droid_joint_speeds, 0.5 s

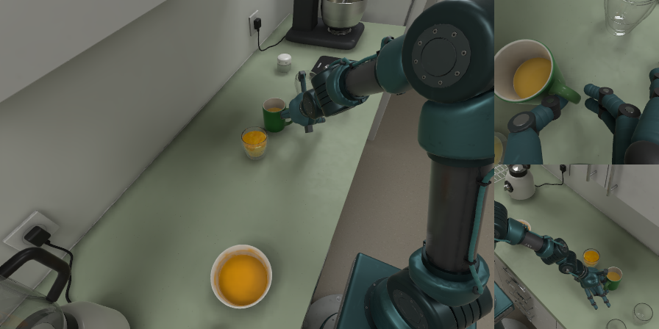R joints 38 17 123 8 -4 102, 464 -404 69, 45 -52 -72, -79 -62 -5, 20, tips 0 -20 144, 35 91 138, 12 17 146, -12 19 146, -35 91 138. Camera 229 263 666, 36 -53 -77, -88 -47 -10

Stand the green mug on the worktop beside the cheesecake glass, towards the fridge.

[-0.04, -0.27, 0.07, 0.03, 0.20, 0.00, 0.65, 0.000, -0.022, 0.001, 0.000, 0.014, -0.010, 0.000, 0.022, 0.001, 0.000, 0.021, 0.002, 0.000, 0.013, -0.011]
